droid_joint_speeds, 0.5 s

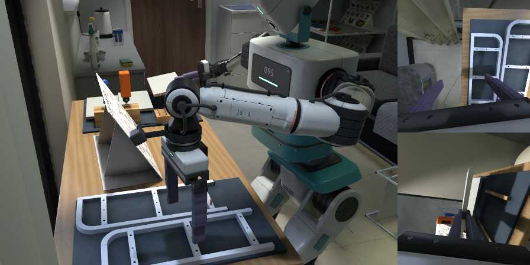R joints 93 133 -130 64 22 68 -34, 159 -744 114, 99 -8 -15, -15 1 -99, 12. L joints 102 42 -91 65 95 -100 24, 566 335 187, 0 0 -100, 0 -100 0, 128. Torso joints 277. Base. Camera 797 914 675, -37 -82 -43, -91 41 0

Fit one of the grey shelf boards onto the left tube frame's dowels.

[-0.05, 0.00, 0.03, 0.03, 0.03, 0.00, 0.00, 1.00, 0.03, -0.01, -0.01, -0.02, 0.01, -0.01, -0.01, 0.00, 0.083, 0.000, 0.000, 0.000]
